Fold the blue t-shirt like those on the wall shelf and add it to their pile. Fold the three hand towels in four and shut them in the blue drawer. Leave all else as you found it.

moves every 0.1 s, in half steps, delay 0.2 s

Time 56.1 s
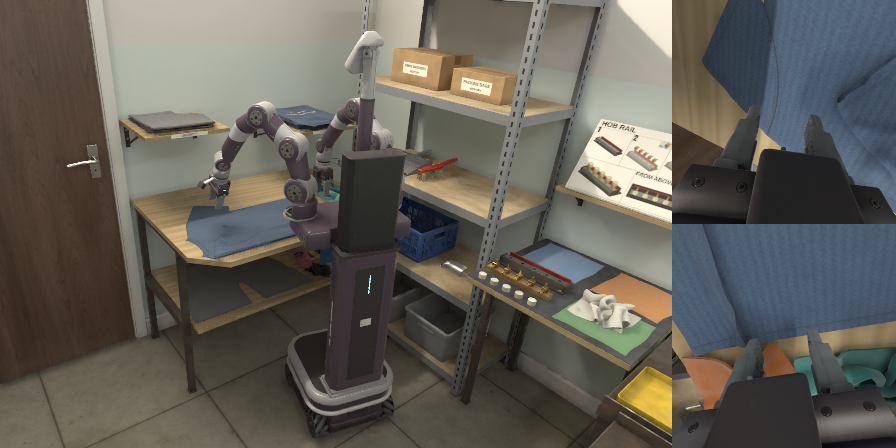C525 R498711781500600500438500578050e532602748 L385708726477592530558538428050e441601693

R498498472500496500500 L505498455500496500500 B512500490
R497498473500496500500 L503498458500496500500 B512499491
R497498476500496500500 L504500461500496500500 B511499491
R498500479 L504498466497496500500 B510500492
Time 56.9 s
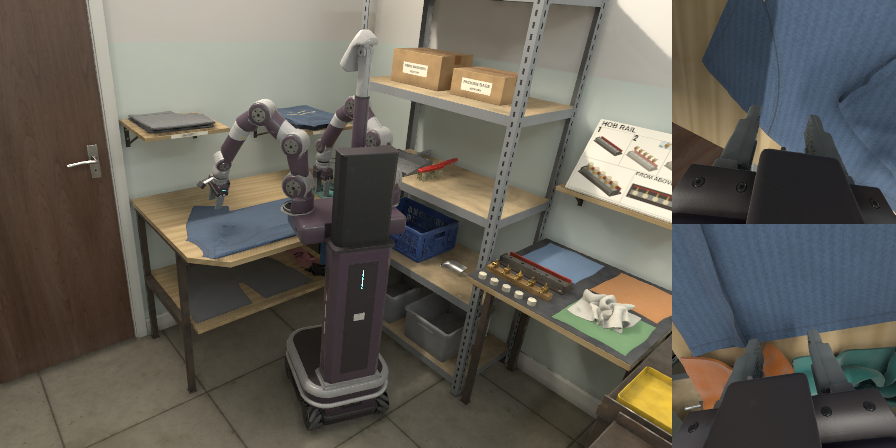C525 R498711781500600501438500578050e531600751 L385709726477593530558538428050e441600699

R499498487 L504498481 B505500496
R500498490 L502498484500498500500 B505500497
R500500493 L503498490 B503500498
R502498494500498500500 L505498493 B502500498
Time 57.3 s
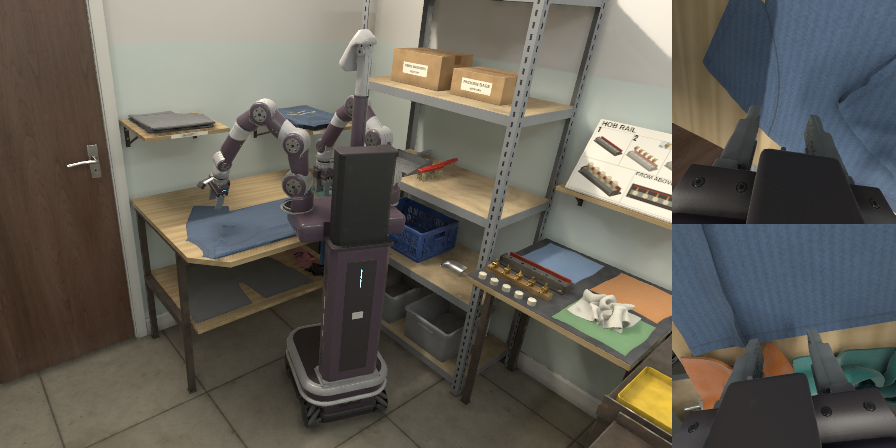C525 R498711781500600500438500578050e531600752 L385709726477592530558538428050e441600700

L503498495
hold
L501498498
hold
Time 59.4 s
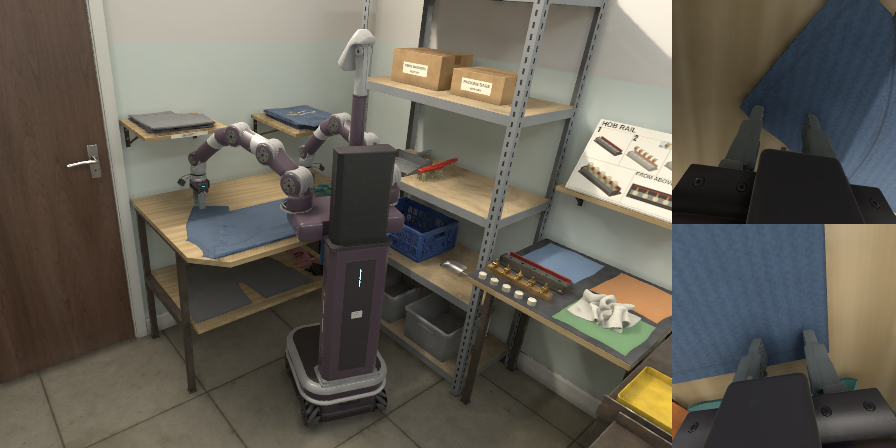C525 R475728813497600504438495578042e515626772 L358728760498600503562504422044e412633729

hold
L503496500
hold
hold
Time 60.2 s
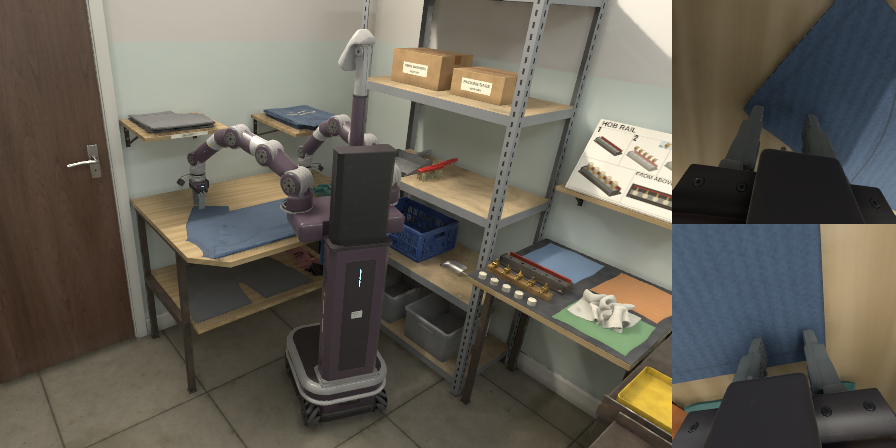C525 R475729813497600504438495578042e515627773 L358728760498600503562504422044e411633730

L503496500
hold
R501500498 L503500500
R500506500498500499500 L502506501498500499500
R500510503497500498500 L500512500497500498500
R498514506495500497500 L499518502497500498500
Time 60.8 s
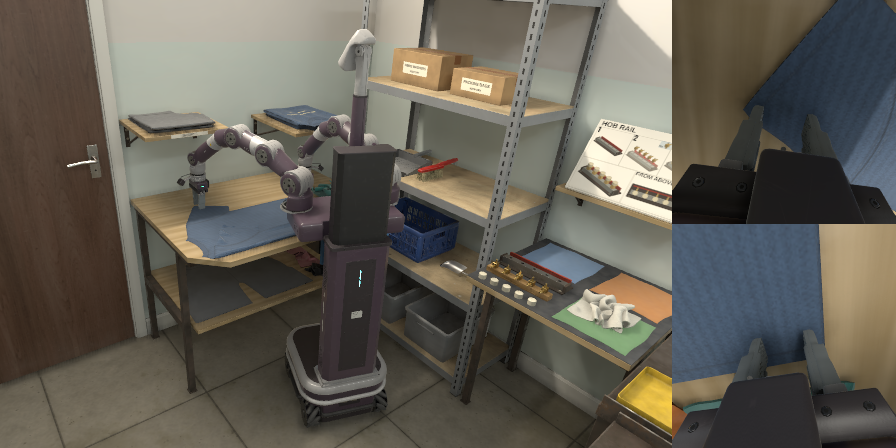C525 R475729813497600504438495578042e514628773 L358729760498600503562503422044e411634730

R499516504495500497500 L499516502496500499500
R499512504497500498500 L500514500
R502508501 L501506498498500499500
R502508501
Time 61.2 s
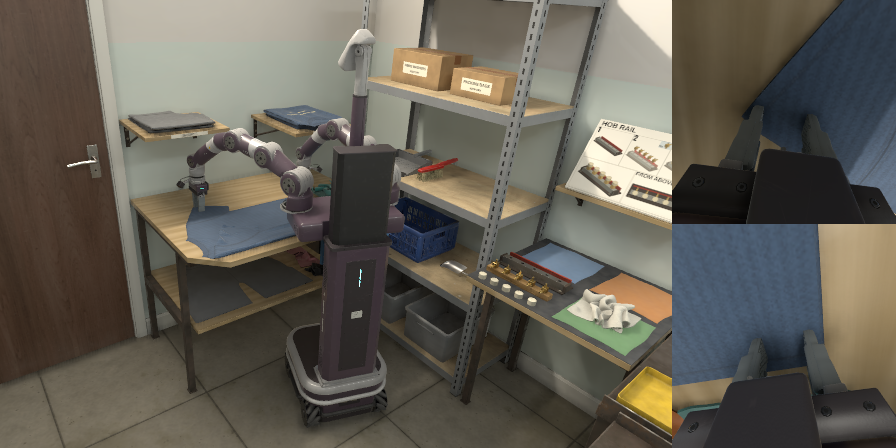C525 R474732814500600500438500578042e513632775 L358733761499600500562500422044e410638731

hold
hold
R504508498500500500492 L504502498500500500492
R505508496500500500490 L505502496500500500490
R507508493500500500494 L506502495500500500490
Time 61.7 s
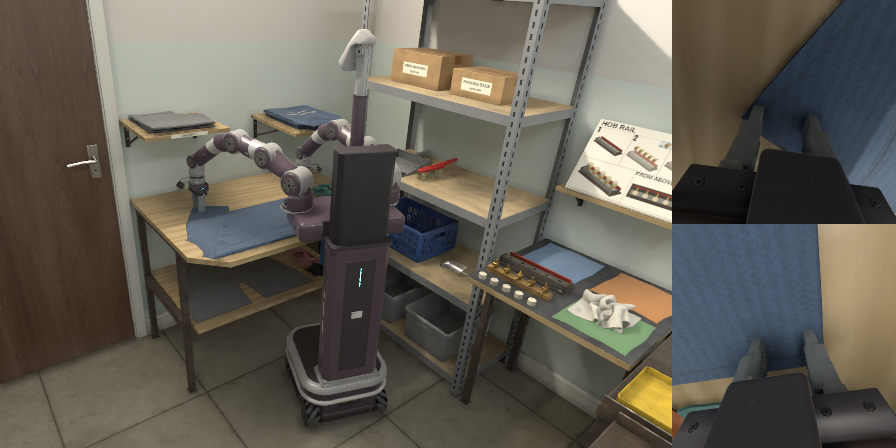C525 R474732815500600500438500578042e513633775 L358733761500600500562500421044e410639731

R507508493500500500490 L506502492500500500490
R509508491 L509502491
R509508491500500500495 L507502493500500500494
R509508491 L507502493
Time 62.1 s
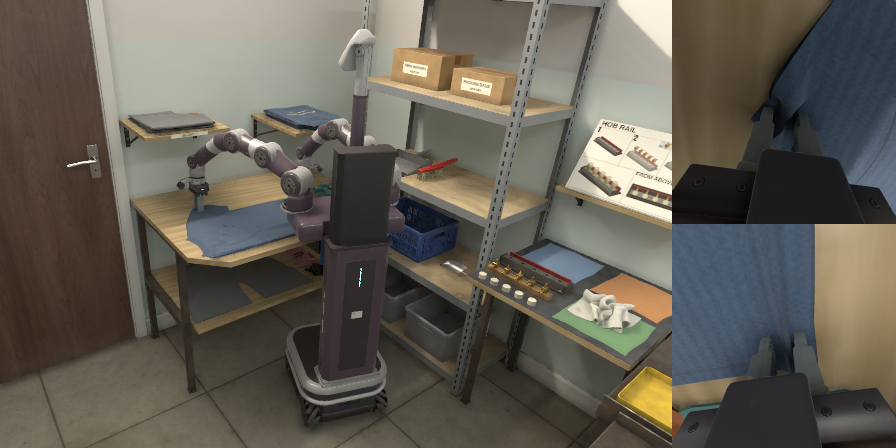C525 R474732814500600500438499578023e513632775 L358733760500600500562500421024e410638731

R509508491498500499494 L507502493500500500494
R510508490 L509502491
R509508491498500499496 L509502491498500499495
R510508490 L509502491
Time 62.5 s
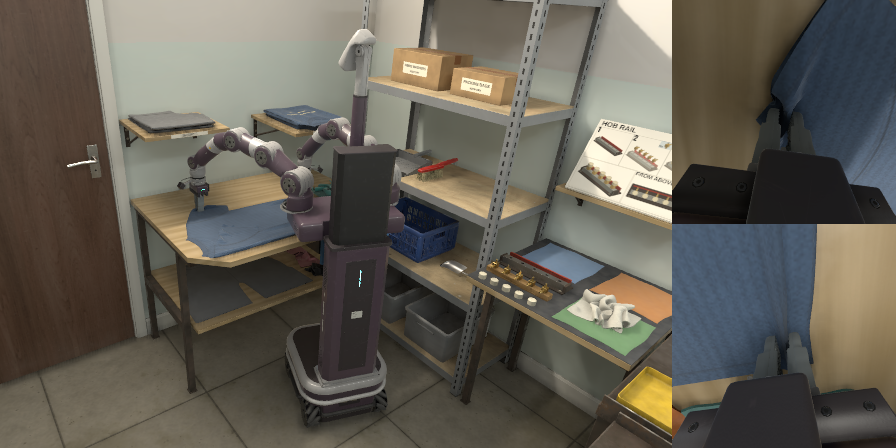C525 R475732813500600500438499578012e513631774 L359733759500600500562501421012e410636730

R509508491 L507502493500498500495
R509508491 L509502491
R509508491 L509502491
R509508491
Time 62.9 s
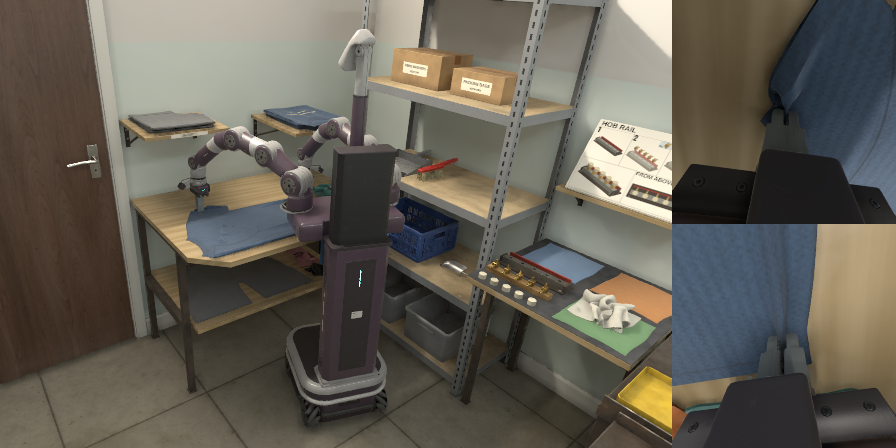C525 R476732812500600500438500578008e514630774 L360733757500600500562500422003e411635730

hold
hold
hold
hold
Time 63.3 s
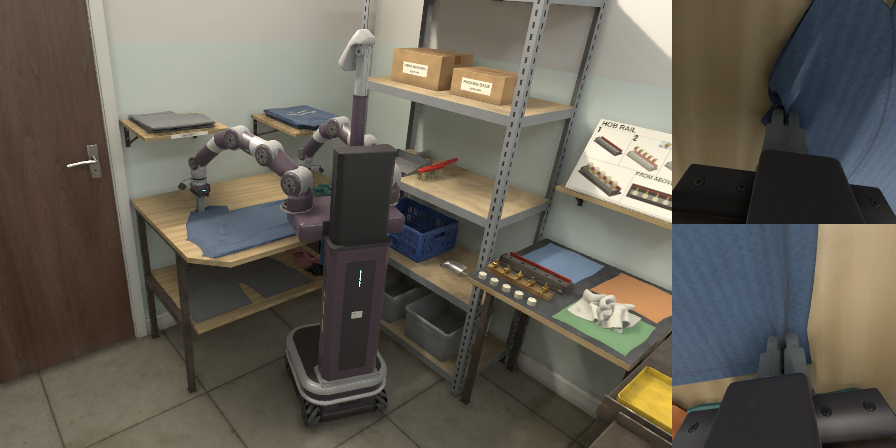C525 R476732812500600500438500578008e514629774 L360733757500600500562500422003e411635730

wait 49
R505502493502500501500 L507486493503500502500
R506494492505500503500 L511468488508500506500
R506484492508500506500 L514444483515500510500
R507474493509500509495 L519432477518500513500
R509472491510500510500 L525428471518500513500
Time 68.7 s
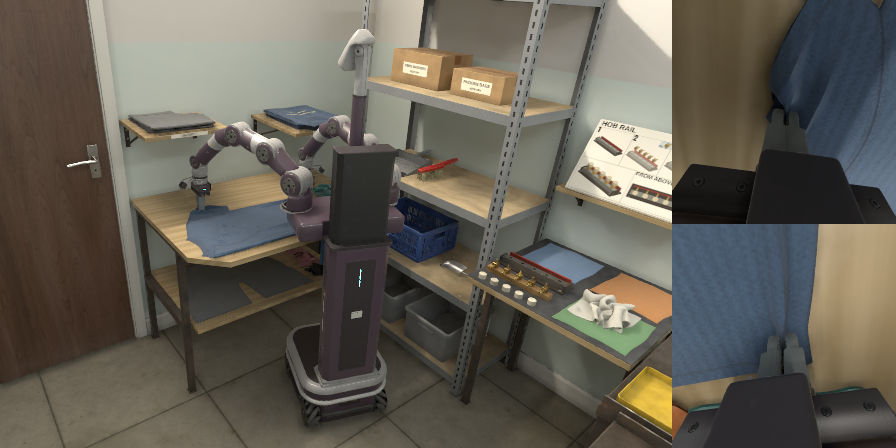C525 R477731811497600503438496578007e515626772 L362727755495600506562507422003e414626726

R510476490511500508500 L528432468515500510500
R511478488511500508500 L530436462511500508500
R512480487511500508500 L533440457510500507500
R514482483510502507500 L537444455507500505500
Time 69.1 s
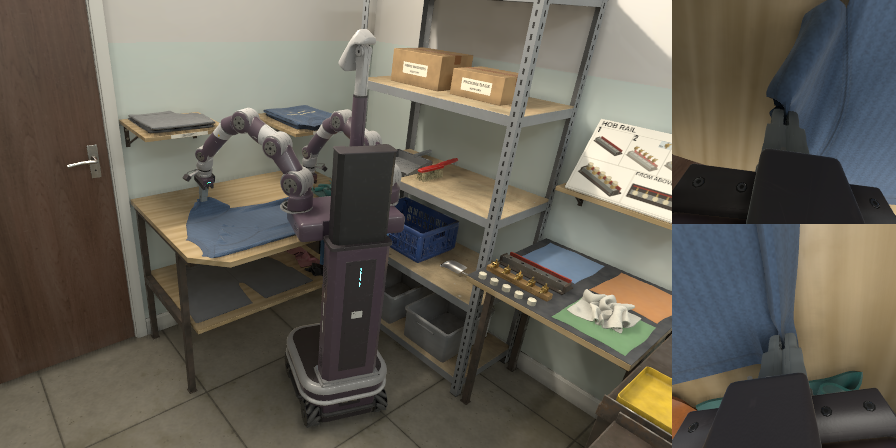C525 R478725809491599511438486577004e518619768 L367713749486598517561522424003e424611717

R516482482510500507500 L539448452503500502500
R516484482510500507500 L542454449502500501500
R516486482509500509500 L544460445
R518490481510500507500 L546468442
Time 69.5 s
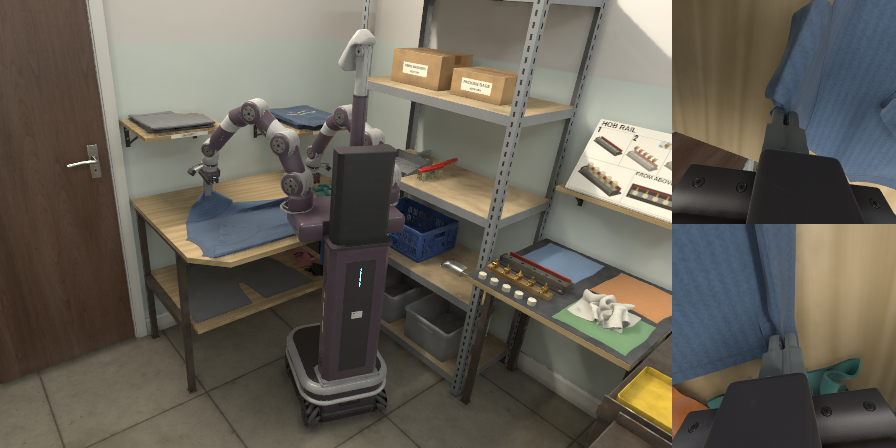C525 R481722805486597519440476576004e522613764 L375702739483596521560527425003e435600709

R518490481510500507500 L546474439497500498500
R517492480508500506500 L547482438495500497500
R517494480507500505500 L550490437493500495500
R518500478505500503500 L551500436495502494500
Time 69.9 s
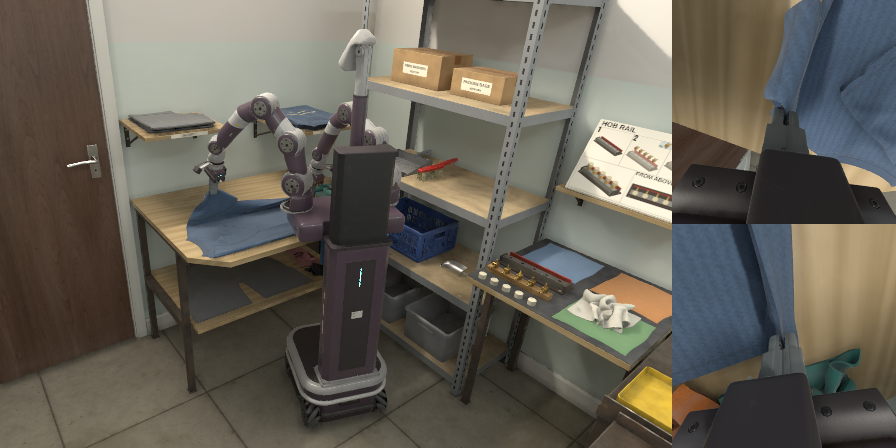C525 R484720802480595525441468574004e525609760 L384697727484597520560525424003e444594702

R518502478 L551510436495500494500
R517504480 L550516437493500495500
R516504482 L550522437492500494500
R516508482 L546530439492500494500
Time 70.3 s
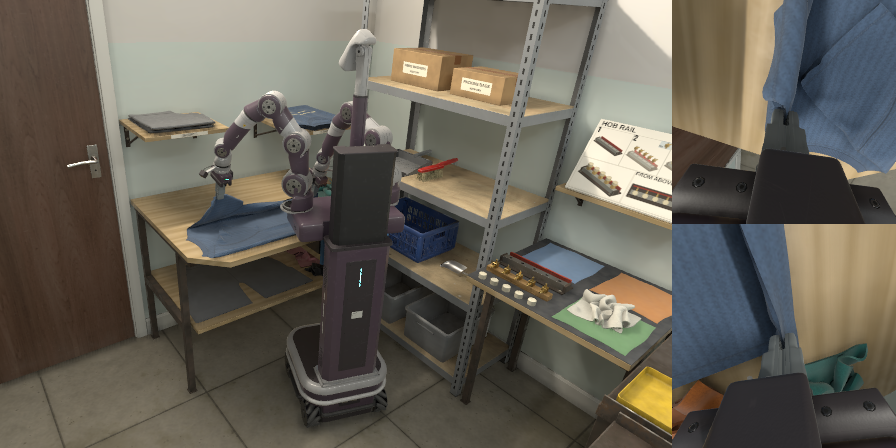C525 R487721797479594527441466574004e527608756 L395698714487598516561521423003e451592697

R514510483 L543538443492500494500
R513512485 L541546446490500493500
R512512487 L539552452490500493500
R512514487 L534558456492500494500
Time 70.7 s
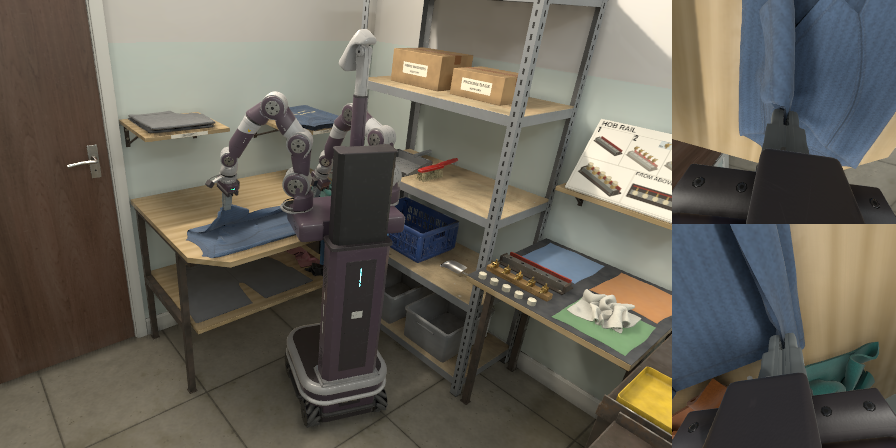C525 R490723794479594527442466574004e529609754 L404706702491599511561514422003e451593694

R511514488 L530562462492500497500
R510516490 L526566467494500498500
R510518490 L523566472494500498500
R507514493 L518554478
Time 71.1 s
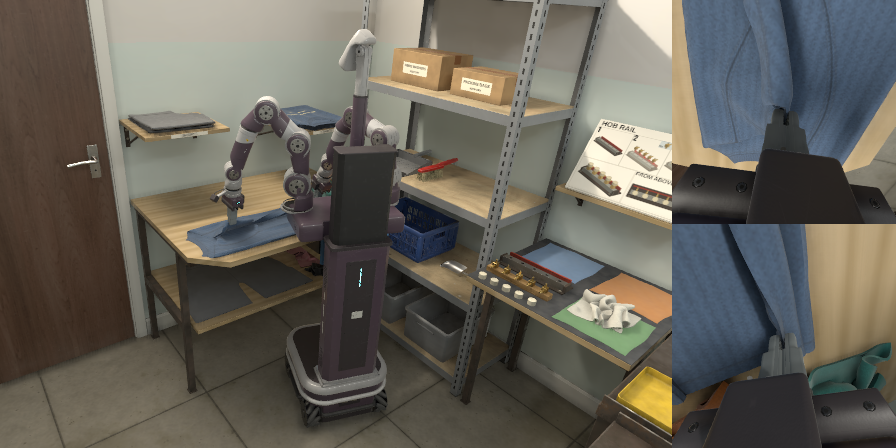C525 R492726791479594527442466574004e531612752 L410719694494600507562509422003e443598692

R505508496 L513538485498500499500
R504504498e500504500 L507520490498500499500e498520496
Re503502500 Le501510498
hold
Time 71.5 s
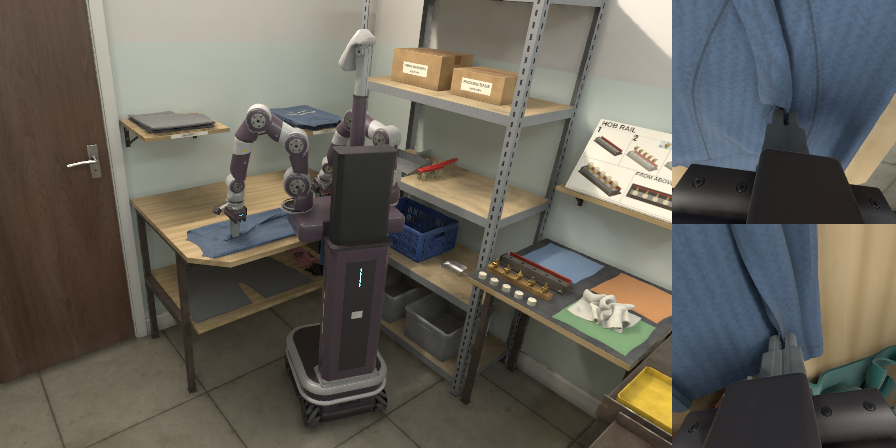C525 R493729790479594527442466574004e531614752 L413728691496600506562507422003e438605690

hold
hold
hold
hold
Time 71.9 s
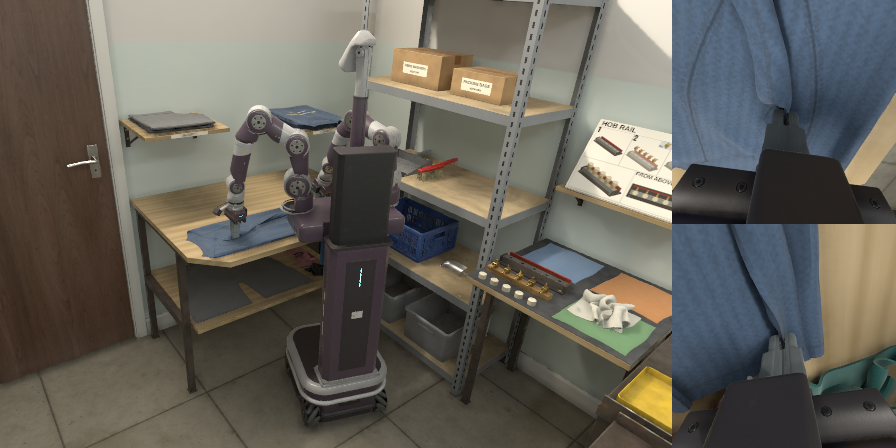C525 R493729790479594527441466574004e532615752 L413728691496600505562507422003e439605690

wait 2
R503498500498500499510 L503498500500500500510
R504498501495500497518 L504500498498500499516
R504498501490500493500 L505500496497500498500
R504500501487500491512 L506500495497500498512
R507502497487500491500 L509502491497500498500
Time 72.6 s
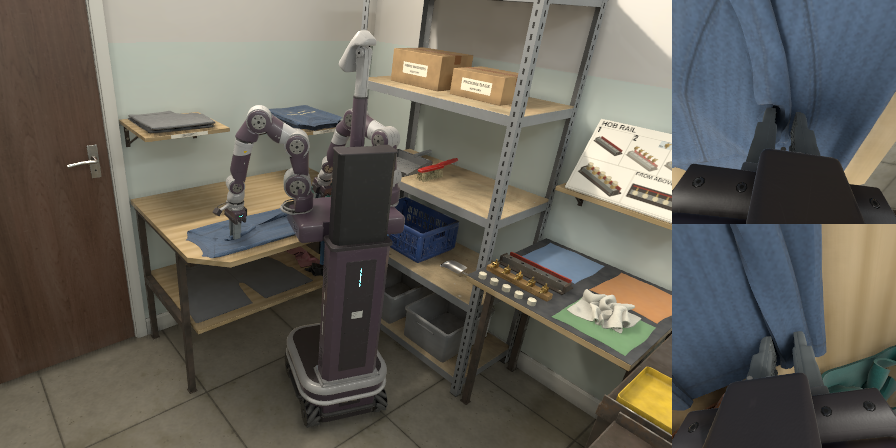C525 R493728790481595524441469574022e528612755 L413728690497600505562506422019e438605690

R510504490487500491511 L511502488497500498513
R515504486487500491500 L513500485497500498500
R516502482487500491505e487496515 L516500482497500498505e500500497
R518500478489500492500 L518500478496500499500
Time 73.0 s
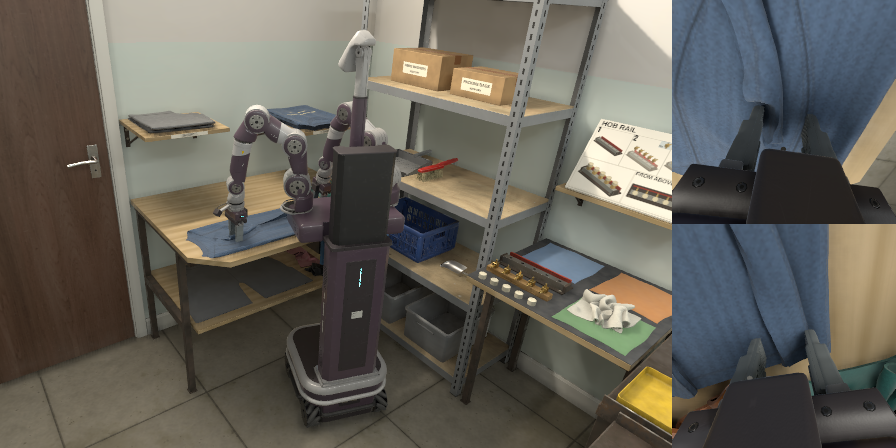C525 R494729789488598515439481577045e523609761 L415729689498600502562503422044e437604689

R517500476490500493500 L519500477496500499500
R521500474493500495500 L521498474
R523496472495500497500 L523492472
R528496468497500498500 L525492469
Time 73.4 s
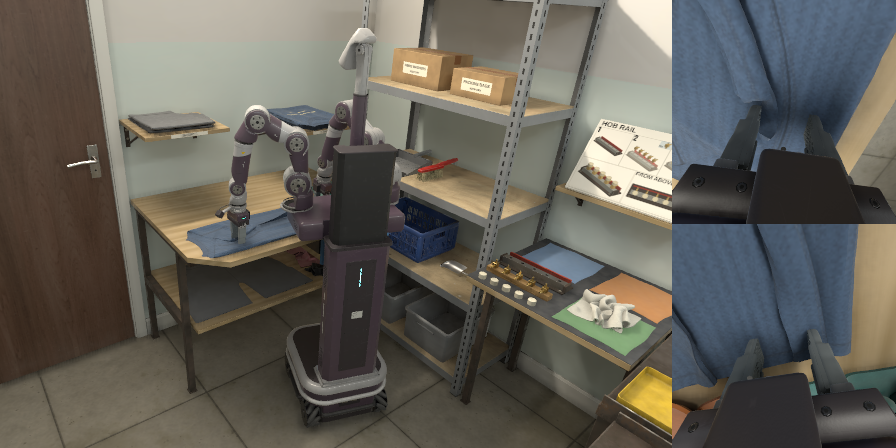C525 R498729785494600507438490578050e522608761 L418729684500600500562500422049e438604687

R531494463497500498500 L526492467
R533492460 L528492464
R533490460497500498500 L530488462
R527476465 L523474467
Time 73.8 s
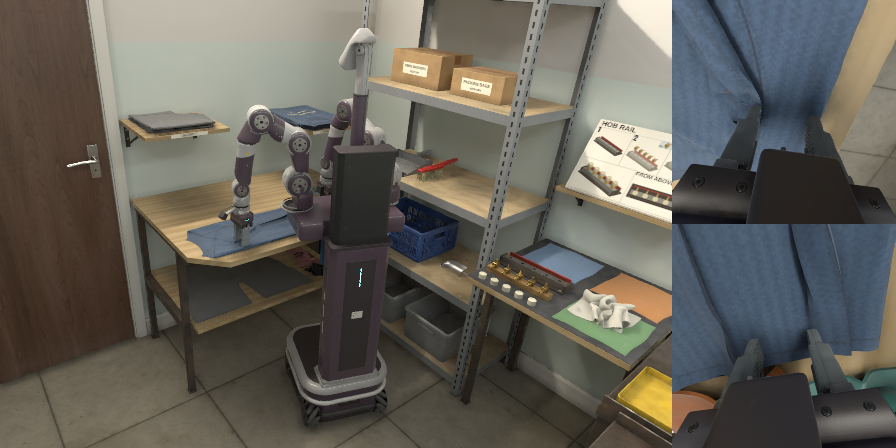C525 R503728778495600505438493578050e524605758 L423728678499600500562501422049e442603683

R520460475 L517460476
R510442485 L507444483
R503434495e550462454 L500436490
R501442498e534480470 L496442495e542470520
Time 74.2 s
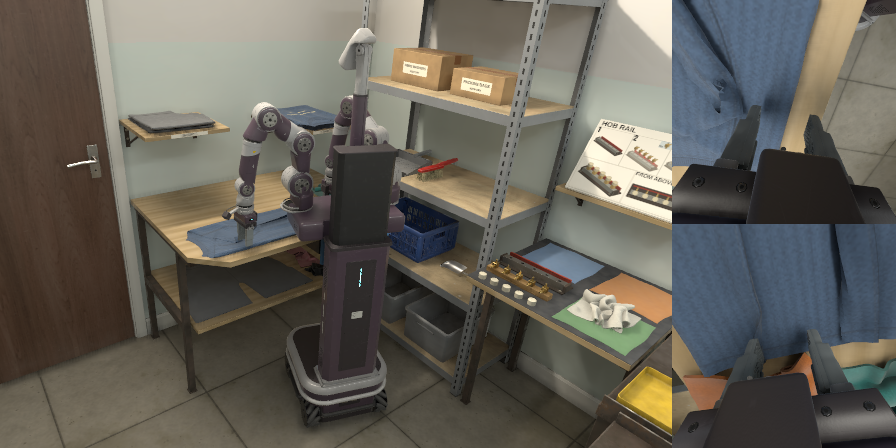C525 R508722771496600504438494578050e530598752 L427722672499600500562501422049e450597683

R500458500e531482473 L498458499e525480513
R499476502e515490486 L498478499e511488505
R500492500 L500494500
hold
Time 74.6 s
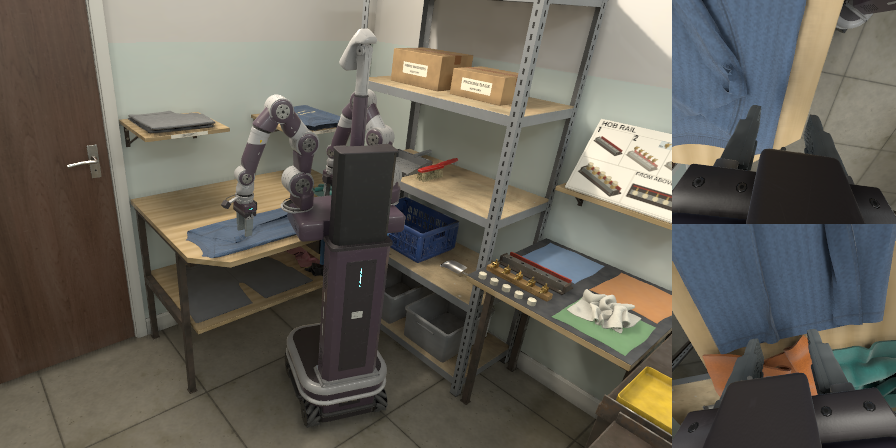C525 R508712771496600505438494578050e537594746 L426711671499600500562500422049e458593686

hold
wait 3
L500500500
hold
hold
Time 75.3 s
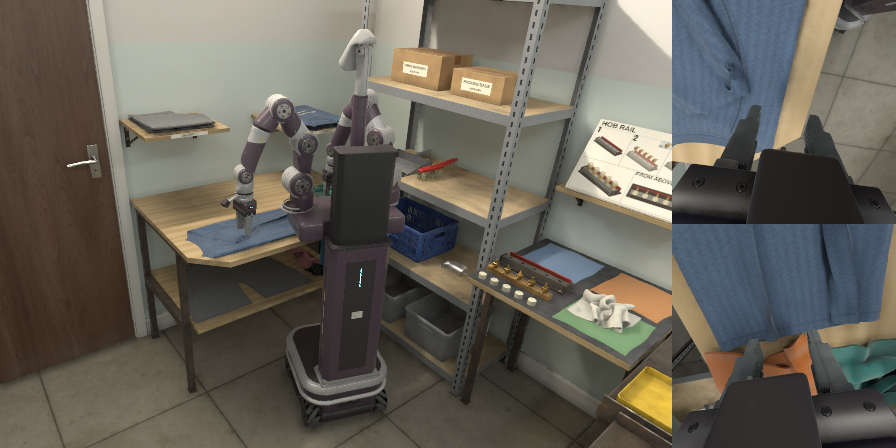C525 R508711771496600504438494578050e537594746 L426711671500600500562500422049e457593686

hold
R502496501 L502494501
R502484501e500486500 L502482501e500484500
R502468501e499468502 L502468501e497468498
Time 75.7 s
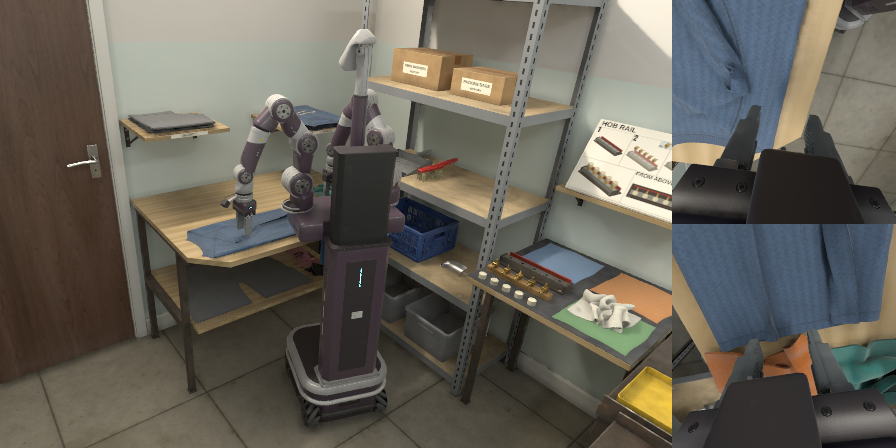C525 R508711771496600504438494578050e537594746 L426711671500600500562500422049e458593686

R502454501e499454502 L501454498e497456498
R501446498e504450498 L503446500e506450502
R501440498e507448493 L502440501e509448504
R503446500e505450496 L502444501e503450502
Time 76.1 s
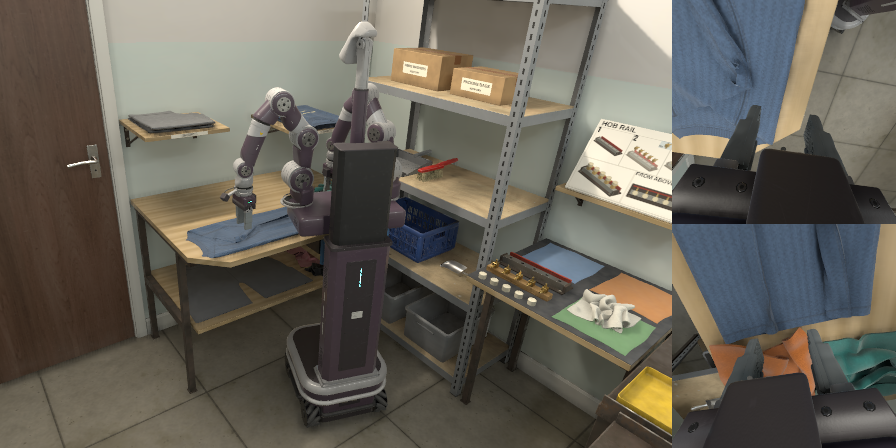C525 R508702771496600504438494578050e538585746 L426702671500600500562500422049e458584686

R502454501e499454502 L503454500e498454499
R502454501e499454502 L503454500e498456499
R502456501e499454502 L500454500e498454499
R503462500e494458505 L502460501e491458496
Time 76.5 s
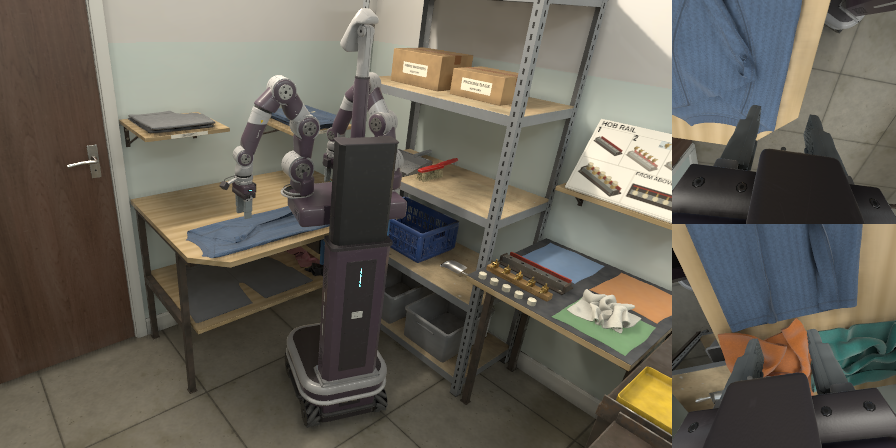C525 R508691771496600504438494578050e538575745 L426692671500600500562500422049e459574686

R503476500e490470507 L502476501e489470495
Re495490504
hold
hold
